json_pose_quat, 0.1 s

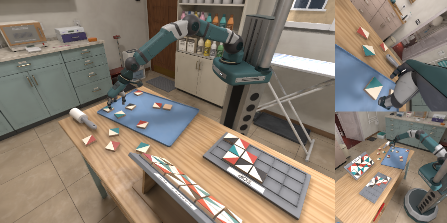R 784 212 73, 9 -17 -98, 86 51 -1, 39, tips 15 9 124, 15 84 126, 6 44 74. Base. Camera 615 986 554, -12 -81 -58, -99 15 -1
{"arm": {"position": [0.784, 0.212, 0.073], "rotation": [0.085, 0.490, 0.866, -0.053], "gripper": 0.039, "thumb": [0.015, 0.009, 0.124], "index": [0.015, 0.084, 0.126], "middle": [0.006, 0.044, 0.074]}, "base": [0.000, 0.000, 0.000]}

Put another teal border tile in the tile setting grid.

{"arm": {"position": [0.786, 0.210, 0.068], "rotation": [0.088, 0.490, 0.866, -0.050], "thumb": [0.015, 0.010, 0.124], "middle": [0.006, 0.044, 0.073]}}
